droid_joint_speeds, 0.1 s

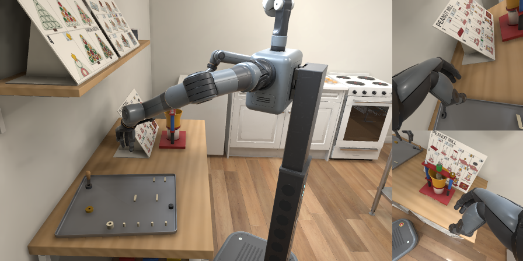R joints 24 72 -20 116 88 -73 13, 514 -255 273, -32 13 -94, 83 51 -21, 40, tips 17 18 124, 26 75 125, 6 75 124, -15 75 121. L joints 34 91 -60 103 87 -25 -2, 557 415 157, 1 0 -100, -92 40 0, 40, tips 17 -19 123, 26 -75 125, 6 -75 125, -13 -40 67. Torso joints 841. Base. Camera -257 1271 739, 44 -81 -40, -87 -49 3

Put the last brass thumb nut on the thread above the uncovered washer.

[-0.01, 0.00, 0.00, 0.00, 0.00, 0.00, 0.00, 0.58, 0.000, 0.000, 0.000, 0.000, 0.000, 0.000, 0.000, 0.000, 0.000, 0.000, 0.000, 0.000, -0.25, 0.02, -0.02, -0.43, 0.10, 0.28, 0.17, 0.59, 0.000, 0.000, 0.000, 0.000, 0.000, 0.000, 0.000, 0.000, 0.000, 0.000, 0.000, 0.000, 0.000, 0.000, 0.000, 0.00]
